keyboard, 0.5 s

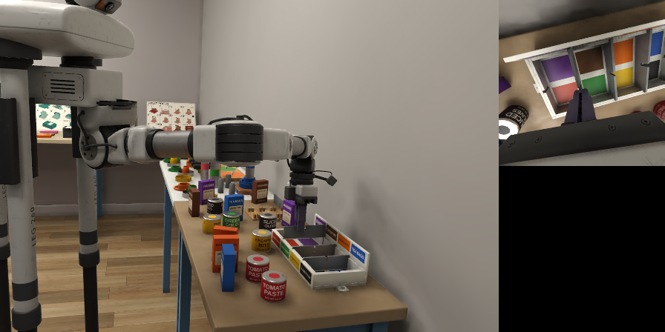R 165 383 1095, 2 99 -13, 27 -13 -95, 3. Base. Camera 452, 1 20 98, 100 -6 0

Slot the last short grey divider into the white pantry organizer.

> a2 f1 i4 j1 x3
